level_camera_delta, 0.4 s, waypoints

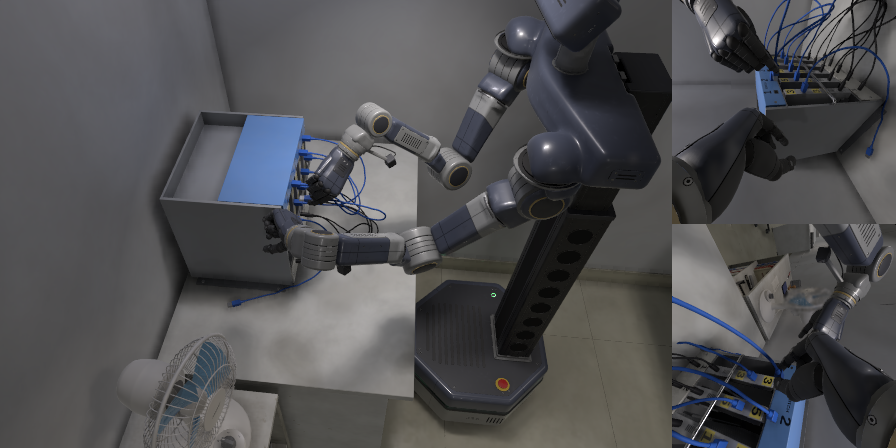R -73 920 853, -67 73 11, -17 -1 -99, 2, tips 15 35 124, 17 59 126, 6 45 63, -10 43 56, -22 41 51. L -168 922 718, -71 69 12, -11 5 -99, 9, tips 15 -30 124, 15 -64 125, 7 -43 74, -10 -40 66, -22 -39 59. Base. Camera 1234, -1 77 64, 100 2 0

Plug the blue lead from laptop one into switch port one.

R486511499500494500498t503510497i500490497m500500500r500500500l501500500 L500500500500500500501t500500500i500500500m500500500r500500500l500500500 B500500500
